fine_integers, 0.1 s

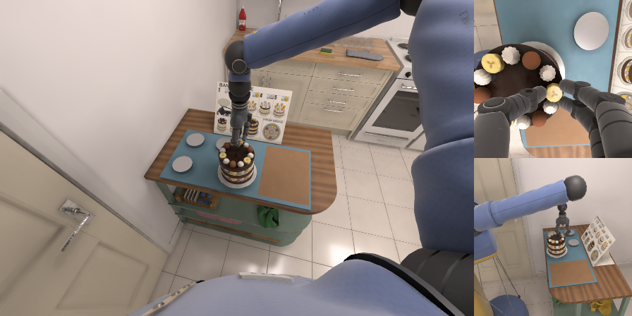R 711 -106 1037, 0 -1 -100, 88 -48 0, 18, tips 0 -21 176, 15 19 177, -15 20 178. Base. Head -8 51. Camera 133 -16 1637, 62 -8 -78, -14 -99 0
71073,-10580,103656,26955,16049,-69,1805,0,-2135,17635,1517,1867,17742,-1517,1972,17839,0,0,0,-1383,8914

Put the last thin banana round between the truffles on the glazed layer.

71112,-10581,103114,26946,16048,-43,350,0,-1261,17343,1517,1291,17562,-1517,1194,17610,-1,2,1,-1380,8913
